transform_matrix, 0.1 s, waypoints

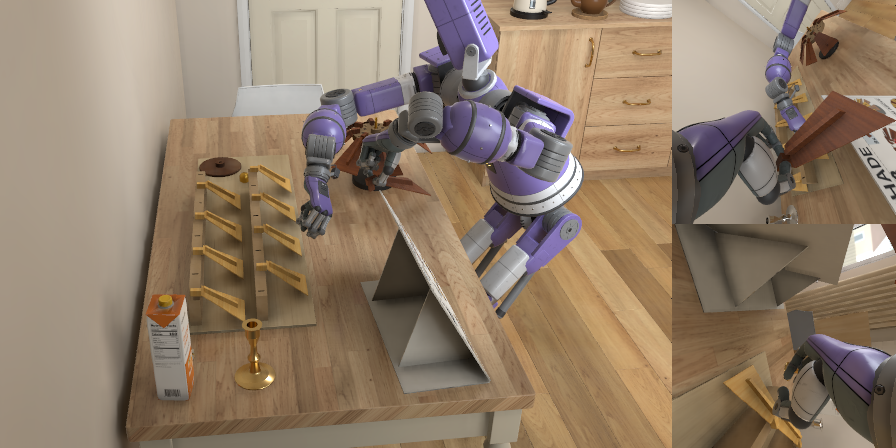R 632 94 150, 61 5 -79, -11 99 -1, 5, tips 18 33 107, 18 62 108, 6 43 74, -10 40 66. L 559 299 372, 39 0 -92, 0 100 0, 1, tips 19 -34 107, 18 -57 108, 6 -45 63, -10 -43 56. Base. Camera 1248 1644 1147, -36 -79 -50, -91 41 1
right matrix: -0.786 -0.107 0.609 0.632 -0.094 0.994 0.054 0.094 -0.611 -0.014 -0.791 0.150; gripper: 0.005; thumb: 0.018 0.033 0.107; index: 0.018 0.062 0.108; middle: 0.006 0.043 0.074; ring: -0.010 0.040 0.066
left matrix: -0.920 0.001 0.393 0.559 0.002 1.000 0.000 0.299 -0.393 0.001 -0.920 0.372; gripper: 0.001; thumb: 0.019 -0.034 0.107; index: 0.018 -0.057 0.108; middle: 0.006 -0.045 0.063; ring: -0.010 -0.043 0.056
base: 0.000 0.000 0.000

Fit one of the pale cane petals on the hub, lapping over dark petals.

right matrix: -0.767 0.205 0.608 0.701 0.153 0.979 -0.137 0.110 -0.623 -0.012 -0.782 0.125; thumb: 0.018 0.032 0.107; middle: 0.006 0.043 0.075
left matrix: -0.920 0.001 0.393 0.559 0.001 1.000 0.000 0.300 -0.393 0.001 -0.920 0.372; gripper: 0.000; thumb: 0.021 -0.052 0.096; index: 0.022 -0.040 0.097
